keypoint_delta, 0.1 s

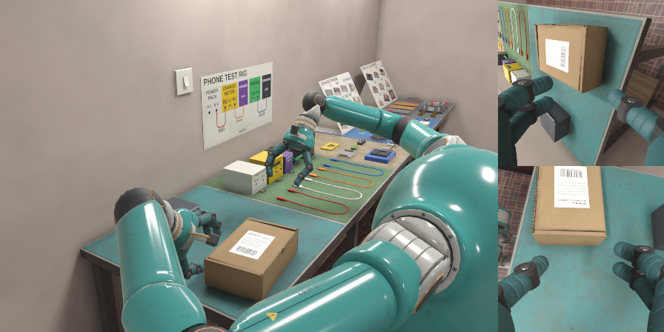R 95 444 1093, -40 77 -49, -88 -19 43, 66, tips 0 -42 145, 12 41 147, -12 41 147. L -89 444 715, 32 68 66, -30 73 -61, 56, tips 0 37 145, 12 -36 147, -12 -36 146. Base. Camera 630, 0 35 93, 100 1 0

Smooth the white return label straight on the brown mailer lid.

done
